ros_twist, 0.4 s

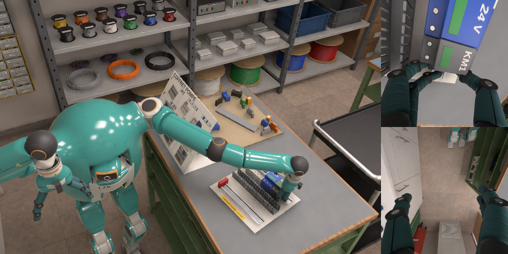R 378 -226 384, 0 0 -100, 0 100 0, 126, tips 0 -75 146, 12 74 147, -12 74 147. L 555 580 39, -14 16 -98, -24 95 19, 32, tips 0 27 144, 12 -34 146, -12 -12 143. Base. Camera 1054 -276 1215, -60 43 -67, 56 83 2

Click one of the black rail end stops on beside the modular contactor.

right_twist: {linear: {x: 0.000, y: 0.000, z: 0.000}, angular: {x: 0.00, y: 0.00, z: 0.00}}
right_gripper: {position: 0.126}
right_thumb: {thumb_x: 0.000, thumb_y: 0.000, thumb_z: 0.000}
right_index: {index_x: 0.000, index_y: 0.000, index_z: 0.000}
right_middle: {middle_x: 0.000, middle_y: 0.000, middle_z: 0.000}
left_twist: {linear: {x: 0.001, y: 0.000, z: 0.018}, angular: {x: 0.00, y: 0.00, z: 0.00}}
left_gripper: {position: 0.017}
left_thumb: {thumb_x: 0.000, thumb_y: 0.000, thumb_z: 0.000}
left_index: {index_x: 0.000, index_y: 0.000, index_z: 0.000}
left_middle: {middle_x: 0.000, middle_y: 0.000, middle_z: 0.000}
cmd_vel: {linear: {x: 0.000, y: 0.000}, angular: {z: 0.000}}
